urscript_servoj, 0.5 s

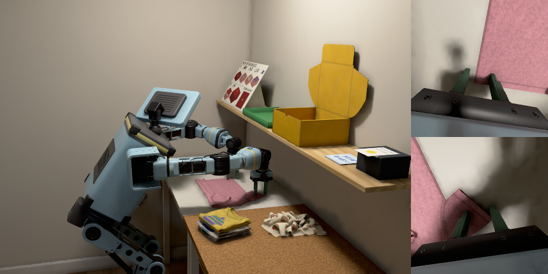R joints 126 11 -98 44 -84 87 -57, 688 -145 814, 0 0 -100, 100 0 0, 44. L joints 131 18 -104 73 100 -82 -38, 612 105 814, -1 0 -100, -100 1 1, 43. Torso joints 296. Base. Camera -101 -1978 1636, 24 94 -25, 97 -25 1
servoj([2.1989, 0.1865, -1.7030, 0.7611, -1.4575, 1.5134, -1.0013]) # right
rq_move(154) # right
servoj([2.2897, 0.3197, -1.8103, 1.2659, 1.7513, -1.4231, -0.6654]) # left
rq_move(154) # left
set_torso([0.296])
set_base([0.000, 0.000, 0.0000])

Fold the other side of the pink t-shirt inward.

servoj([2.1986, 0.2124, -1.7048, 0.8195, -1.4598, 1.5069, -0.9709]) # right
rq_move(194) # right
servoj([2.2898, 0.3327, -1.8106, 1.2984, 1.7468, -1.4192, -0.6459]) # left
rq_move(189) # left
